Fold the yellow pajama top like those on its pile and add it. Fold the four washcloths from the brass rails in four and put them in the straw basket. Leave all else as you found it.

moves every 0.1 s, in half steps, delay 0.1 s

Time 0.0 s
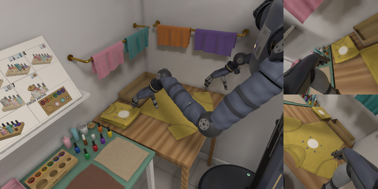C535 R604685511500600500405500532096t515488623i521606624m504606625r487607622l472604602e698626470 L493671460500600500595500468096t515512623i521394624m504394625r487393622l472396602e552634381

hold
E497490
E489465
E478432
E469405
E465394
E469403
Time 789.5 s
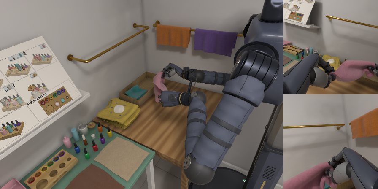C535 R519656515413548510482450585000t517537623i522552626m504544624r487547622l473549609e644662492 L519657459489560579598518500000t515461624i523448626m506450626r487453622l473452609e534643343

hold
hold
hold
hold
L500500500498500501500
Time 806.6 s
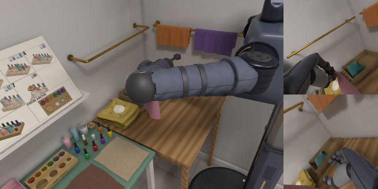C535 R533676501407535510514509599040t515519625i521574625m504575625r487575622l473577609e654661476 L498634477487589543562541433000t516461624i523448626m506451625r487453622l473452609e495579366

R503502496502502499500 L501502517501476488500
R501502497 L501502517503476488500
R500500496502502499500 L501502517503478488500
L501502517502478486500
R500500496502500499500 L502502519502476486500
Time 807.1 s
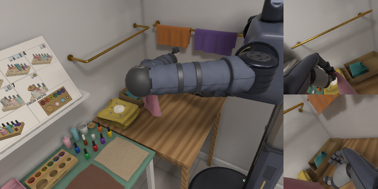C535 R534676500408536512516508598040t515519625i521574625m504575625r487575622l473577609e653661474 L498635482488590542579534450000t516461624i523448626m506451625r487453622l473452609e494581376

R500500496502500499500 L502502519503476488500
R500500496502502499500 L503502521501478488500e501504539
R499500494502502499500 L503504521501478488500e504500545
R499500494502502499500 L503502521503476488500
R499500494502502499500 L503502521502476486500
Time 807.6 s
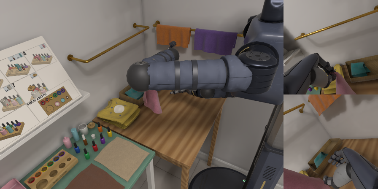C535 R534676499408537514517506598040t515519624i521574625m504575625r487575622l473577609e653661473 L499636487490591541592525468000t516461624i523448626m506450625r487453622l473452609e494583386

R499500494 L503502521502476486500
R497502495503500501500 L504502522503476488500
R497502493504502500500 L504502522503478488500
R497500493 L502502523503478488500
R498500492 L502502523503476488500
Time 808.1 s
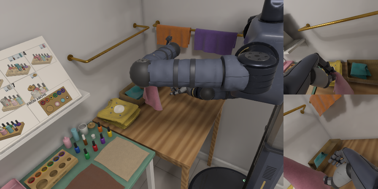C535 R533676497408536516519503598040t515519624i521574625m504575625r487575622l473577609e652662471 L500636493492591542599513490000t515461624i523449626m506450626r487453622l473452609e496586397

R496502491502500499500 L505502524502476486500
R496502491502502499500 L505504524502478486500e514502542
R496500491502502499500 L505504524501478488500e513504536
R496502491502502499500 L503502525501478488500e515510535
R496502491502502499500 L504502522503478488500e515506537
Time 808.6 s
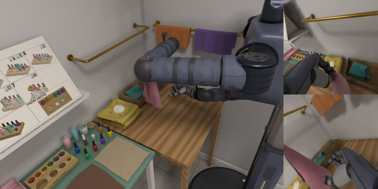C535 R532677495409537518520502598040t515519624i521574625m504575625r487575622l473577609e650662469 L501637499494591542599501511000t515461624i523449626m506450626r487453622l473452609e499588407

R497502493 L503502521502480490500e514504533
R497500493502500499500e494504501 L503500516501486493500
L502500513501490493500
R499500498 L501500506
hold
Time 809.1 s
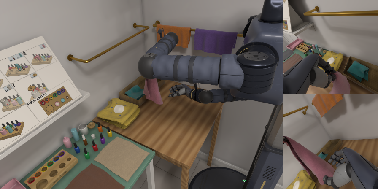C535 R531677494409537519521500598040t515519625i521574625m504575625r487575622l473577609e649662468 L502638504496590543596492526000t515461624i523449626m506450626r487453622l473452609e502589414

hold
hold
hold
hold
hold
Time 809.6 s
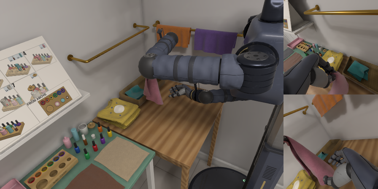C535 R531677493409537519521500598040t515519625i521574625m504575625r487575622l473577609e649662468 L502638504496590543596491527000t515461624i523449626m506450626r487453622l473452609e502590415

hold
hold
hold
hold
hold
